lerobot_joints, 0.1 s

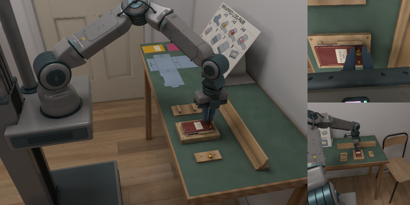R joints -18 60 -61 89 -124 -65 -148, 608 -178 53, 1 0 -100, 100 5 1, 13. Torso joints 474. Base. Camera 252 -886 715, 16 78 -61, 98 -20 0
{"j1.pos": -18.0, "j2.pos": 59.6, "j3.pos": -60.7, "j4.pos": 88.5, "j5.pos": -124.1, "j6.pos": -65.5, "j7.pos": -147.6, "grip.pos": 12, "t1.pos": 473.8, "forward.pos": 0.0, "left.pos": 0.0, "turn_left.pos": 0.0}

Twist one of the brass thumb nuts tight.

{"j1.pos": -19.0, "j2.pos": 61.1, "j3.pos": -63.1, "j4.pos": 88.5, "j5.pos": -122.0, "j6.pos": -67.0, "j7.pos": -137.4, "grip.pos": 0, "t1.pos": 473.6, "forward.pos": 0.0, "left.pos": 0.0, "turn_left.pos": 0.0}
